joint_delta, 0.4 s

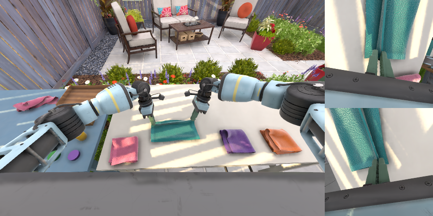R joints 104 28 -111 68 -62 72 -57, 515 -178 820, -33 24 -91, 94 1 -34, 3. L joints 84 17 -77 70 -92 87 -39, 489 51 821, -33 -24 -91, -94 1 34, 7. Torso joints 452. Base. Head 0 52. Camera 163 0 1360, 62 0 -78, 0 -100 0

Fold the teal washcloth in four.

R496495500491499499496501 L500496499491498498494498 B500500500 E501500
